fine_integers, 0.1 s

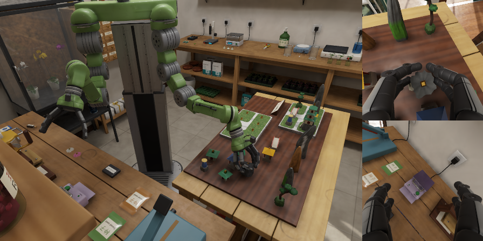R 587 -162 300, 69 -13 -71, 20 -91 36, 126, tips 18 -74 147, 18 74 147, -18 74 147, -18 -74 147. L 543 580 60, 49 37 -79, 60 -80 0, 7, tips 18 14 142, 18 -9 141, -18 -32 147, -18 32 146. Base. Camera 1271 336 793, -83 -6 -55, -4 100 -5
58729,-16175,30045,26404,4651,10364,12610,1842,-7385,14667,1842,7368,14672,-1842,7368,14672,-1842,-7368,14672,54257,57983,5987,-26463,-8918,-9093,659,1842,1365,14189,1842,-894,14088,-1842,-3179,14663,-1842,3214,14648,0,0,0

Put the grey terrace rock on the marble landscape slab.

58719,-16210,30040,26405,4652,10357,12610,1842,-7381,14669,1842,7362,14675,-1842,7362,14674,-1842,-7362,14674,55155,58857,6166,-25450,-10658,-8738,657,1842,1286,14165,1842,-808,14025,-1842,-751,13973,-1842,798,13958,2,-4,-3
